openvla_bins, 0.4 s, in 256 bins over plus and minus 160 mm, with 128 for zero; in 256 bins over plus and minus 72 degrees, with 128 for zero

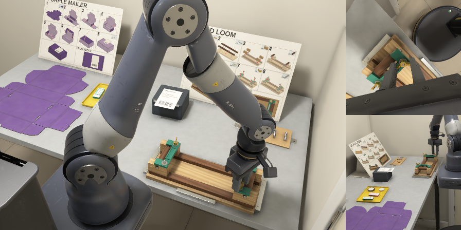R 187 188 867, -3 77 64, -76 40 -51, 30. Base. Camera 789, 2 -77 -64

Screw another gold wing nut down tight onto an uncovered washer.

128 128 128 126 198 186 3 128 128 128
